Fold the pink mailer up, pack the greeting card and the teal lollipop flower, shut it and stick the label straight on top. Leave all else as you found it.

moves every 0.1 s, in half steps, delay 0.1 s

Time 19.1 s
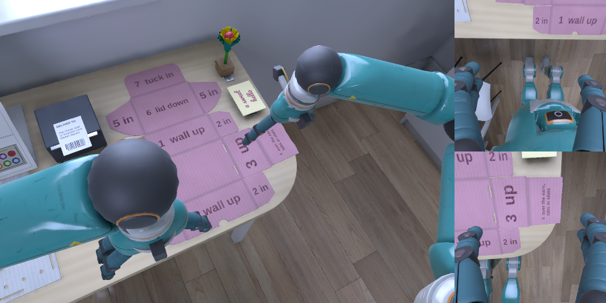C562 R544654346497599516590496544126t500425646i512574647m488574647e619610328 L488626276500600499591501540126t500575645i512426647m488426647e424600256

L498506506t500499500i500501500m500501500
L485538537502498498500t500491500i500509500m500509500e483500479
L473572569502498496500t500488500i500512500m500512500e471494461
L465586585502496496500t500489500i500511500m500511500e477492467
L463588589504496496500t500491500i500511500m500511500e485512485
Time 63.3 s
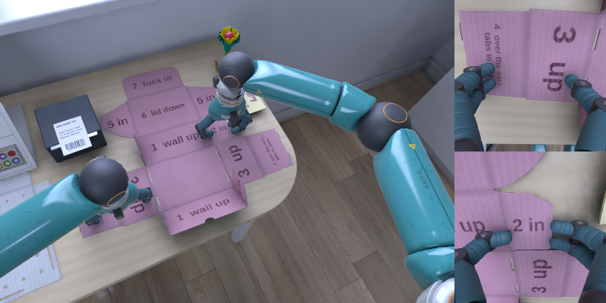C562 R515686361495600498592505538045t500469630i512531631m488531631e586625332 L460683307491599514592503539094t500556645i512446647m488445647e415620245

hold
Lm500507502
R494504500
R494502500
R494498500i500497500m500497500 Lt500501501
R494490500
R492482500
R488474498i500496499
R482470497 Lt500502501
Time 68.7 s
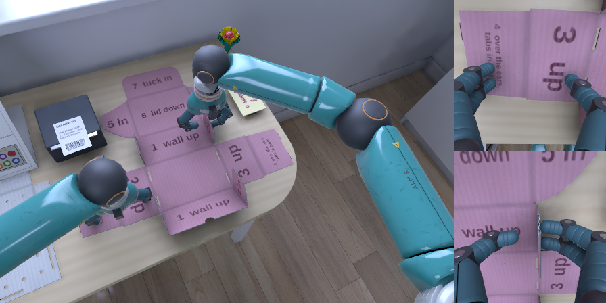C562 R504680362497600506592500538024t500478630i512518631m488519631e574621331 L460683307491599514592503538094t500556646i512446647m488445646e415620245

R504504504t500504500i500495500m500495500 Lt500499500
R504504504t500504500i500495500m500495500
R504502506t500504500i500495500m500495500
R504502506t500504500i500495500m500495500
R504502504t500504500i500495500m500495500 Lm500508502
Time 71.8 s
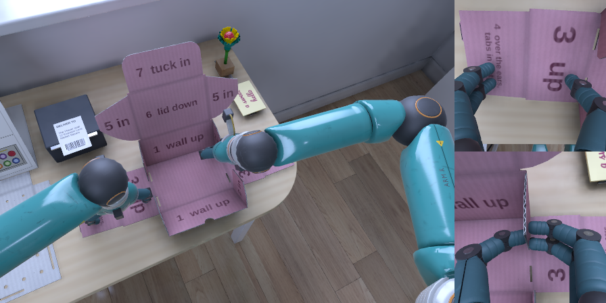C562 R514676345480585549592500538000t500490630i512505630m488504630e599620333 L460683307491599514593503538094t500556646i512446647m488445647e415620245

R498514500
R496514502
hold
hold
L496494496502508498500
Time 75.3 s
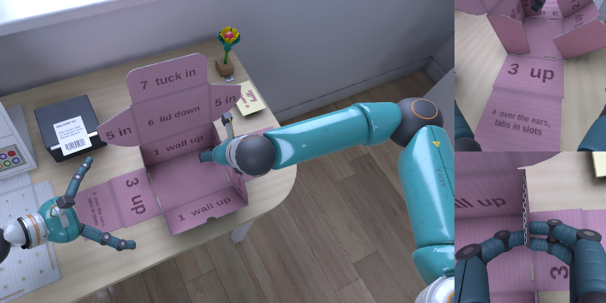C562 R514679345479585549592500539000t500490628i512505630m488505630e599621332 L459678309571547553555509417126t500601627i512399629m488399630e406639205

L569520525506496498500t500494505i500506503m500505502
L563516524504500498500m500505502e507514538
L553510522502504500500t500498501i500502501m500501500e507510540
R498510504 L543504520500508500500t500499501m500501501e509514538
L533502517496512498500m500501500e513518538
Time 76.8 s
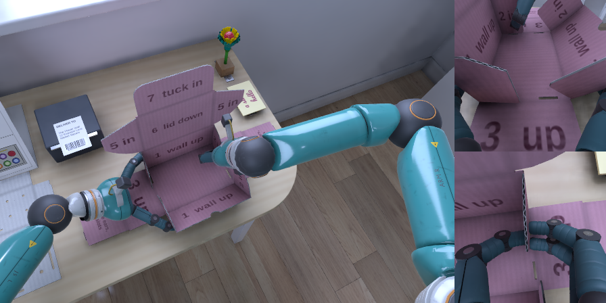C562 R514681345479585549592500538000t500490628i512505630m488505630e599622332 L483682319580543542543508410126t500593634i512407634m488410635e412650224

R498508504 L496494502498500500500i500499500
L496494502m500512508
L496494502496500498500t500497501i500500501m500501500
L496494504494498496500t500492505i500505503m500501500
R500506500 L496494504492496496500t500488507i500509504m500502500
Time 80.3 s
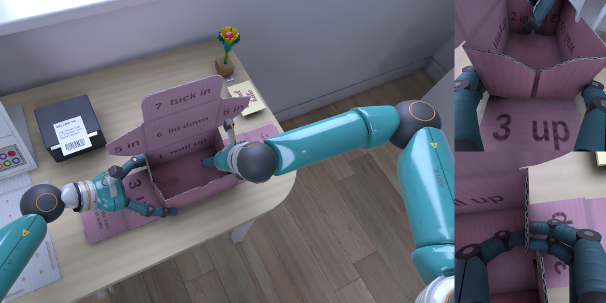C562 R515682343480585549593500538000t500490629i512505631m488504630e599623332 L480680321581544538544497410121t500575645i512436649m488437647e413649227

Rt500504499i500495497m500496498
R500506492t500501500i500499500m500499500
Rt500499500i500501500m500501500
R500504494t500497500i500502500m500502500
Rt500496499i500503499m500503499
R500496496498498500500t500494500i500507499m500507499 Lt500487504i500502501m500511502
R502470496492496496500t500487500i500517499m500517499 L500500502500498500500
R502442498486494493500t500481502i500525499m500522499 L498500498500502500500
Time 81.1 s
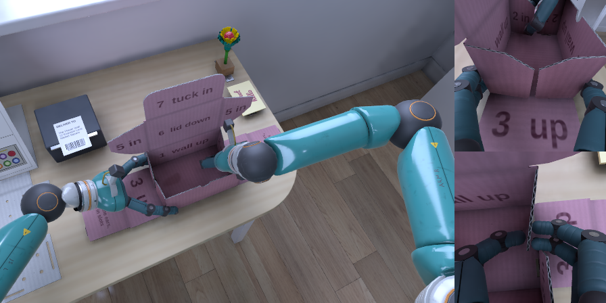C562 R516681342480586547592500539009t500485629i512511630m488510630e599623332 L481680321581544539544497410120t500573645i512436650m488437647e413649227

R504428502482494493500t500486502i500519500m500524499 L486500503500510502500i500504501m500513502
R510432506478496491500t500492501i500510500m500522498 L478502507500516502500
R522442509470498489500i500502500m500506500 L484500505500512500500
R536454513462502487500m500498501
R555464516453508486500m500493502
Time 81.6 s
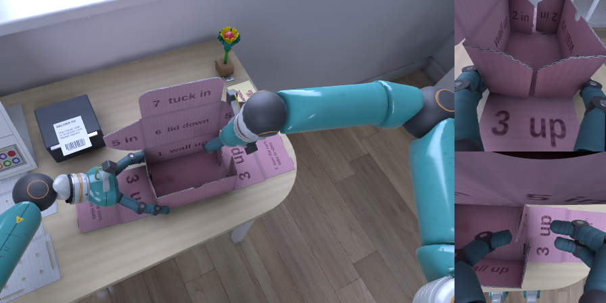C562 R519664343487596526591501542048t500469630i512531630m488536629e601613332 L477680322584544531535498407119t500572645i512435650m488436647e414649231

R561476518449510486500t500500499
R540488513466506491500
R514498503486502497500 Lm500515503
R502500500 L500500500
hold
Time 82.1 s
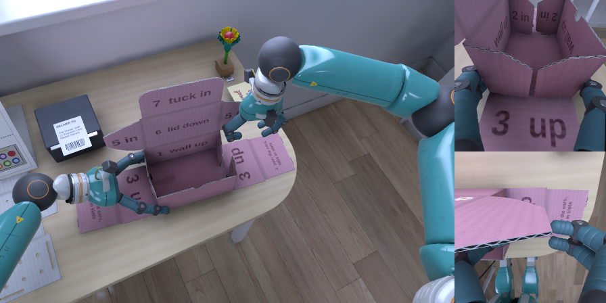C562 R529660345495600498593506537045t500469629i512531630m488530631e605611331 L477680322584544531536498407119t500572645i512435650m488436647e414649231

hold
hold
R500500498 Li500505502m500515502
R500500496
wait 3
L500502500
hold
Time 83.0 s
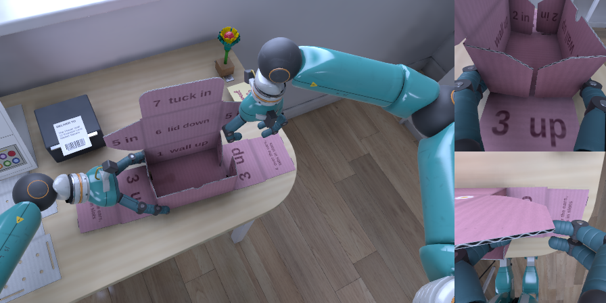C562 R529660344495600498593505537045t500469629i512531630m488530631e605611331 L477680322584544531536498407120t500572645i512435650m488436648e414649231

L500504500
hold
hold
hold
R540524507 L500502500
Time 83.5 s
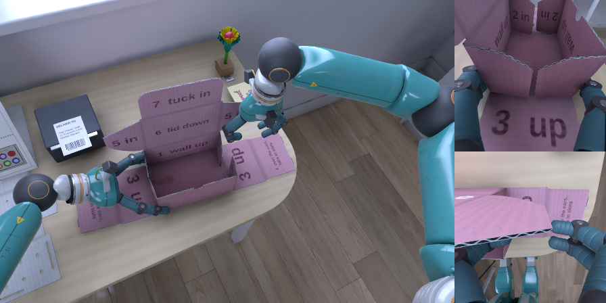C562 R529660345495600498593505537045t500469629i512531630m488530631e605611331 L477681322584544531536498407120t500572645i512435650m488436648e414650231

R578550511500502500500e577508483 L500504500
R591558513500504500500
R581554513
R562552510500502500500
R546546506 L500504500
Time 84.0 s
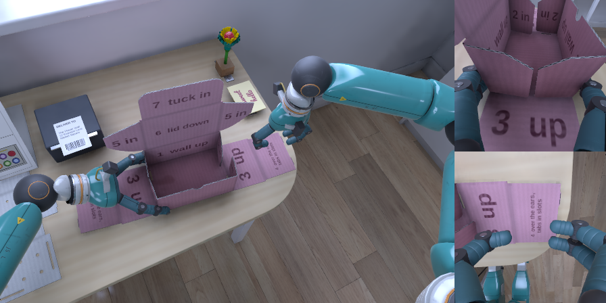C562 R548672348495600498594505535045t500469629i512531630m488530631e622613327 L478681322584544531536498407120t500573645i512435650m488436648e415650231

R528540505
R514536503
R504532502
R502530500
R500518500
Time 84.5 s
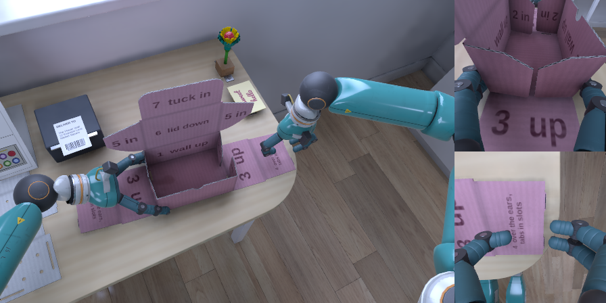C562 R554683348495600498594505535045t500469629i512531630m488530631e627616325 L478681322584544531536498407120t500573645i512435650m488436648e415650231

R498506500
hold
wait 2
R500504500
R500508500
R500510500
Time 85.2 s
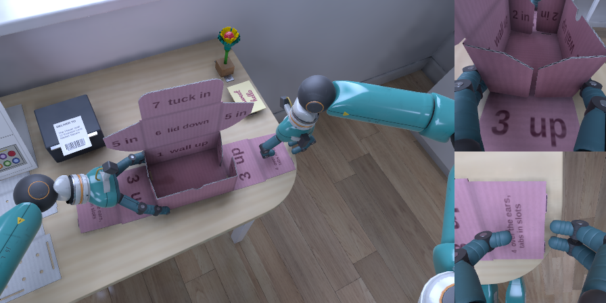C562 R554685348495600498594505535045t500469629i512531630m488530631e627617325 L478681322584544531536498407120t500573645i512435650m488436648e415650231

R500510502
R498510502
R498508502
R500500500
Ri500499501
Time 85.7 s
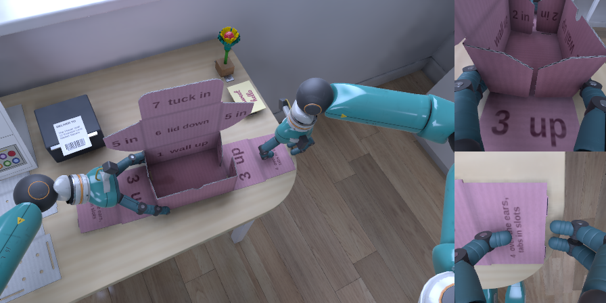C562 R554687349495600498594505534045t500469629i512531630m488530630e627618325 L478681322584544531536498407120t500572645i512435650m488436648e415650231

hold
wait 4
R498502500500502500500
hold
R496502498
R494502498
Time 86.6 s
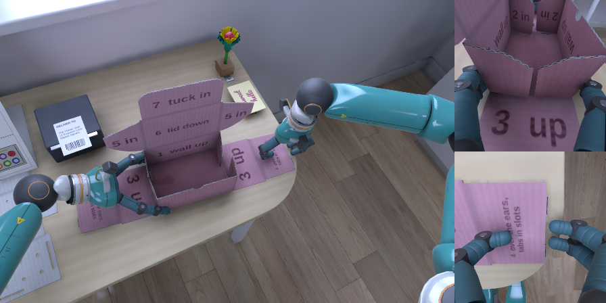C562 R554686349495600498594505534044t500469629i512530631m488530631e627618325 L478681322584544531536498407120t500572645i512435650m488436648e415650231

R492502496
R490502498
R490502498
R492502496
R500500500500500500500
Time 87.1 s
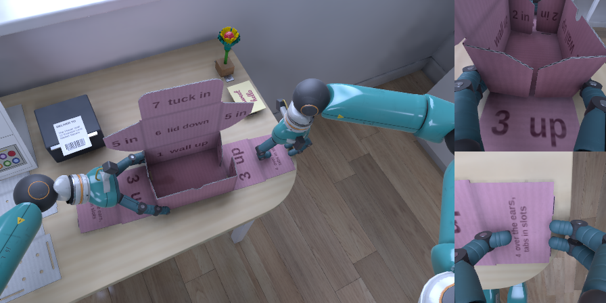C562 R552686348495600498594505534045t500469629i512531631m488531631e625619326 L477681322584544531536498407120t500572645i512435650m488436647e415650231

R502502502i500499500
Ri500499500
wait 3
R500502500
R498502500m500499500
hold
R498496498
R496490498
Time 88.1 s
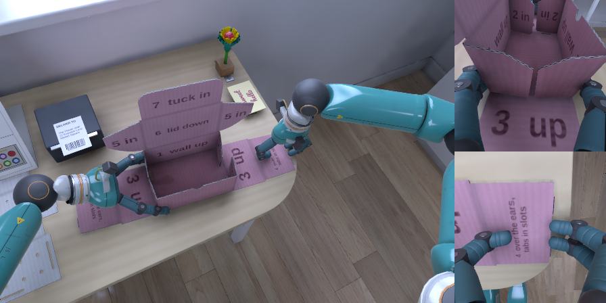C562 R552686348496600499594505533045t500469629i512530631m488530631e625619326 L477681322584544531536498407120t500573645i512435650m488436647e415650231

R496482500
R494474498
R490466496i500498499
R484460497m500498499
R476456493m500497499
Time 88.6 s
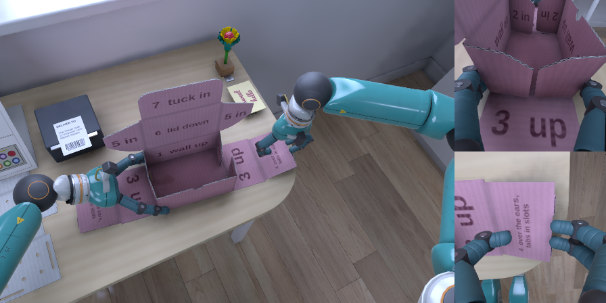C562 R550680347496600499594505534046t500469629i512531631m488531631e625617326 L477681322584544531536498407120t500573645i512435650m488436647e415650231

R470456491i500497499
R462462487i500496499
R455466484m500496499
R447474482
R449482484i500496499
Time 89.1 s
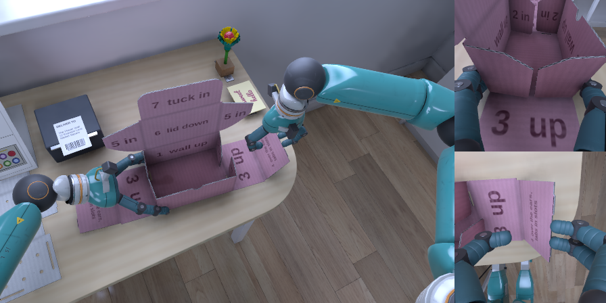C562 R542669344496600499594505533045t500469629i512531630m488531630e618614328 L477681322584544531536498407120t500573645i512435650m488436647e415650231

R474484491i500497500m500497500
R502482502
R510486506i500501501m500501501 L502504500
R504494502i500502501m500502501
hold
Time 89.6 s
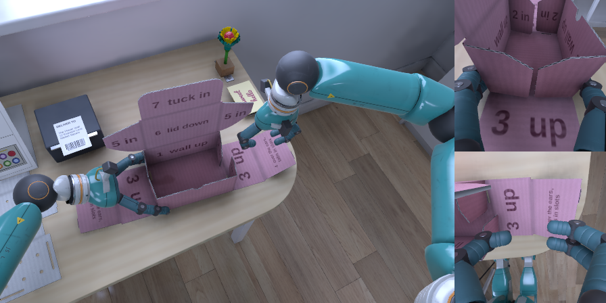C562 R538664343495600498594505534042t500469629i512528630m488528630e614612330 L477681322584544531536498407120t500572645i512435650m488436647e415650231

hold
R559530524493500516500i500501500m500501500 Lt500492503i500505501m500511502
R608558544487498534500e638510445 Lt500497501i500502500m500504501
R595564536486498541500 Lt500501500i500499500m500499500
R545556516487500538500 Lt500502500i500497499m500498500
R506548504489502530500 L498506500t500502500i500497499m500498500
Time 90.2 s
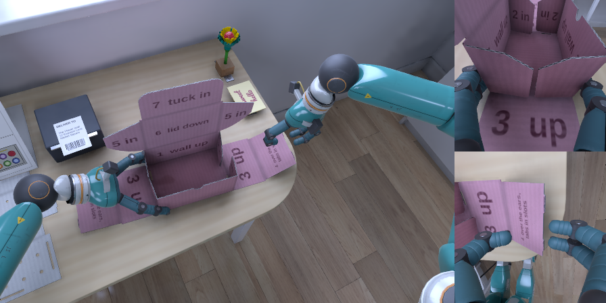C562 R553674349476597491591526533044t500469629i512530630m488530631e634614321 L478681322584544531536498407122t500574645i512435650m488435647e415650231

R486540497491500524500
R466524487
R451502482500500504500
R449458478506500506500 Lt500497502
R451418476512500510500
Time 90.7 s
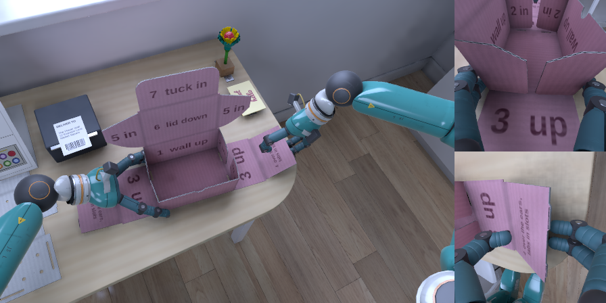C562 R547681347459590485584544531044t500469629i512530630m488530631e637619320 L477682322584544531536498407126t500578644i512430648m488433647e415650231

R437396468519500515500 Li500502501
R414394459521500521500e478468511 Lt500496502i500503501
R398414454515498525500
R390442452509494530500 Lt500495502i500504501
R388478454503494526500 Lm500501501
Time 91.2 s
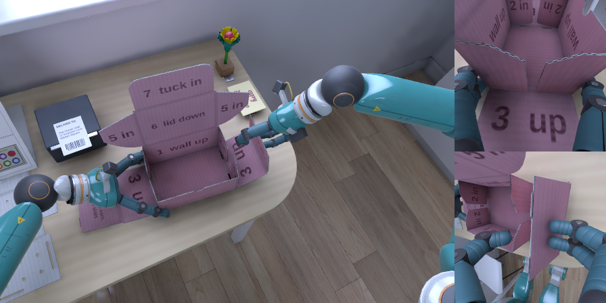C562 R527657338445583498576552538045t500469629i512530631m488530631e632613322 L477682322584544531535498407126t500577645i512430648m488433647e415650231

R396506458501496520500 Li500504501
R423520471498498512500
R463516485498498506500
R536488513496498508500e545488482 Lt500497501i500503501
R603462538490496512500
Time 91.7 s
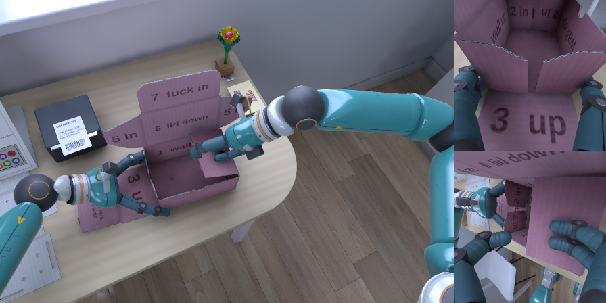C562 R504656328433574496566562542044t500469629i512530631m488530630e618620329 L477682322584544531536497407126t500576645i512432648m488432648e415650231

R648462561480496513500
R663482570470496509500
R657510570466498503500 Lt500498500
R641540565466498499500 Li500502501
R602576546476498503500 Lm500502500
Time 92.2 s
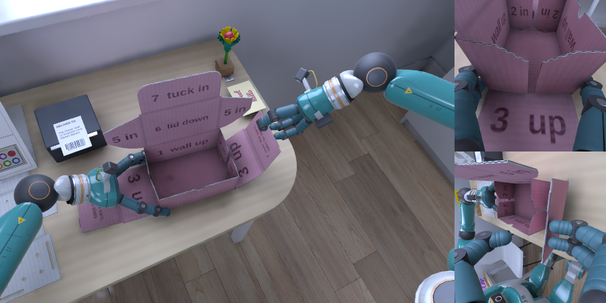C562 R540651343427566481560574529044t500469629i512530631m488530630e645614313 L477682322584544531536498407126t500575645i512432648m488432648e415650231

R561602524488498506500
R520606505e498536502 Lt500499501
R494588498 Li500502501m500502501
R488550496
R496520496
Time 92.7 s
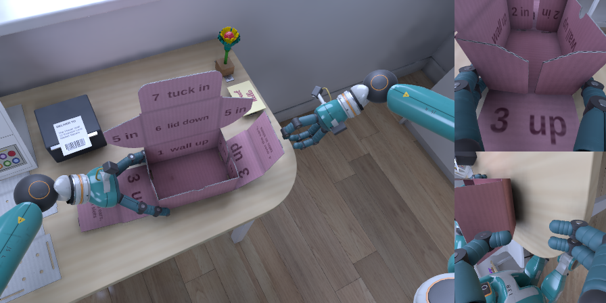C562 R554674350426561473557579521044t500469629i512530631m488530630e647622312 L477682322584544531536498407126t500576645i512432649m488433647e415649231

Lt500498501
hold
hold
hold
R500498502
Li500503501m500501500
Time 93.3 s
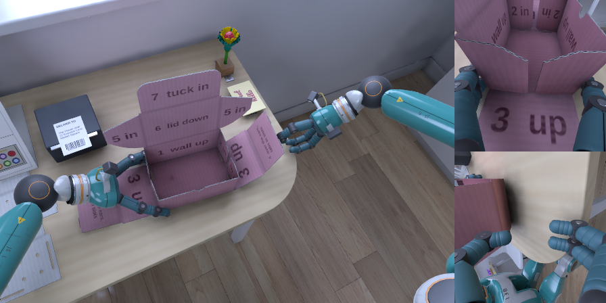C562 R553676349426562473558579521044t500469629i512530631m488530630e647624312 L477682322584544531536498407126t500576645i512431649m488433648e415650231

hold
hold
R486502495
R468504489500502500500 Lt500497501
R447500482
R433492474500500502500
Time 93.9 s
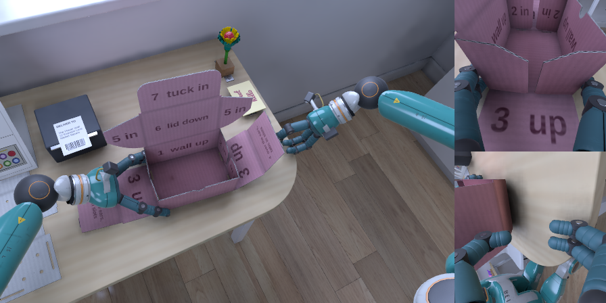C562 R550677348426562473558579521044t500469629i512530631m488530630e646624313 L477682322584544531536498407126t500576645i512431649m488433648e415650231

R423480469506500506500
R421466465512500512500
R422458461522500511500
R426462459528500507500 Lm500501500
R435472464530502493500
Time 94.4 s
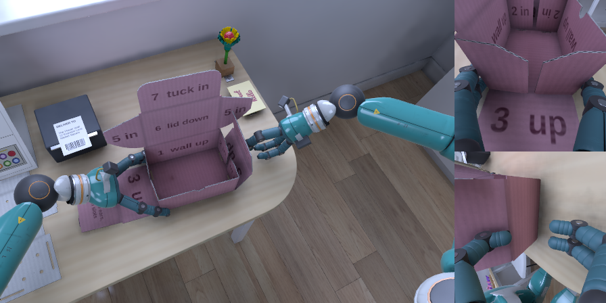C562 R530670340422559479553580528044t500469629i512530631m488530630e641626317 L477682322584544531536498407126t500576645i512431649m488433648e415650231

R443484470529506477500 Li500503500
R455496480527512461500
R466508491522516447500e410462547
R478516501522520437500t500500501
R486518505524520433500 Li500502501
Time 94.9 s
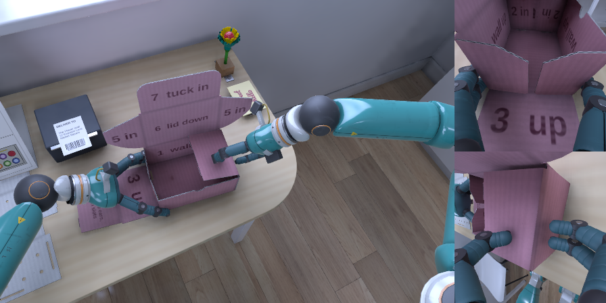C562 R516667333440580500573554542044t500469629i512530631m488530630e626617326 L477682322584544531536498407126t500576645i512432648m488433647e415650231

R492518506526520435500
R496520506524518439500t500500501
R498512502515512461500 Li500502501
R500504500
Lt500498502
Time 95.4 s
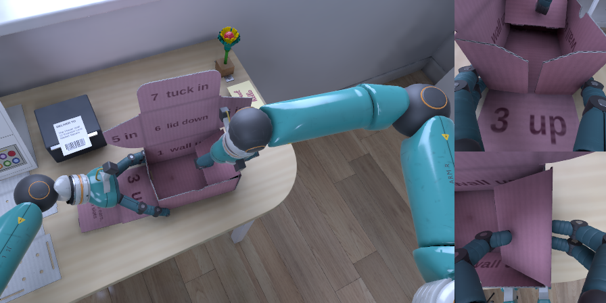C562 R515672334490597524594501534044t500469630i512530631m488530630e595612333 L477682322584544531536498407126t500576645i512432648m488433647e415650231

hold
hold
Rt500499500 Lt500497501
Li500502501
R500502500
Lm500501501
